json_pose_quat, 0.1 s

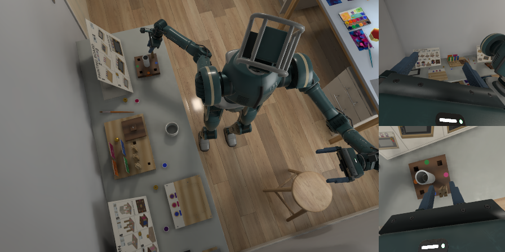R -436 -460 135, 0 -41 -91, -100 -3 1, 36. L 503 140 578, -9 -99 -7, -96 11 -24, 110. Base. Camera 561 -428 1571, -29 8 -95, 18 98 3
{"right": {"position": [-0.436, -0.460, 0.135], "rotation": [0.147, 0.702, -0.681, 0.146], "gripper": 0.036}, "left": {"position": [0.503, 0.140, 0.578], "rotation": [0.446, 0.423, -0.596, 0.516], "gripper": 0.110}, "base": [0.000, 0.000, 0.000]}

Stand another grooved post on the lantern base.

{"right": {"position": [-0.428, -0.462, 0.157], "rotation": [0.148, 0.702, -0.681, 0.148]}}
